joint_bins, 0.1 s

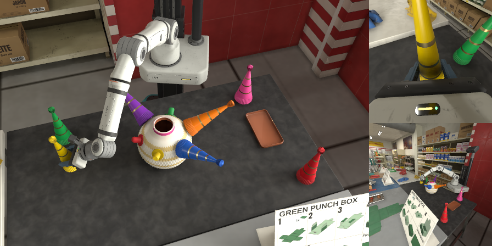R joints 13 59 68 -64 66 114, 696 -339 98, -12 -82 -56, -99 7 10, 54. Torso joints 458. Base. Camera 1399 169 1290, -61 -3 -79, -7 100 1

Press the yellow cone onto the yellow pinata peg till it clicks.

125 125 127 137 126 111 103 128 128 128 128
